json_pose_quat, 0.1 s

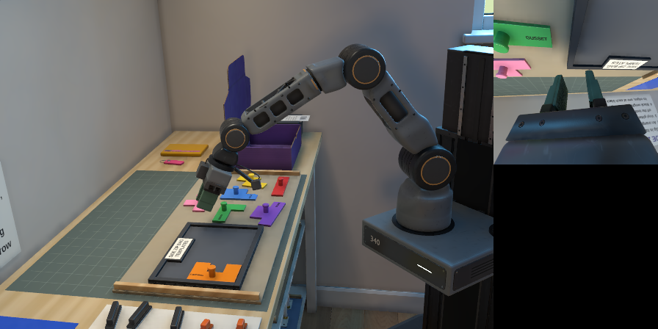R 581 -230 904, 42 -18 -89, 39 92 0, 33. Base. Camera 1067 900 1451, -45 -82 -35, -87 49 -6
{"arm": {"position": [0.581, -0.230, 0.904], "rotation": [0.228, 0.192, 0.953, -0.046], "gripper": 0.033}, "base": [0.000, 0.000, 0.000]}

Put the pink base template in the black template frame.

{"arm": {"position": [0.564, -0.268, 0.903], "rotation": [0.224, 0.267, 0.935, -0.064]}}
